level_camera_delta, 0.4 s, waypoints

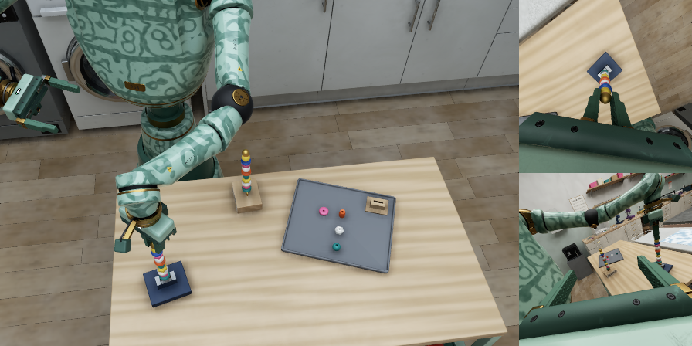R -462 887 861, 96 7 -25, -26 14 -96, 110. L -225 992 554, -2 100 0, -82 -1 58, 19. Base. Camera 1204, 0 80 60, 100 0 0

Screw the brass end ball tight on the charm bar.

R500500500 L501501500499561500494 B500500500
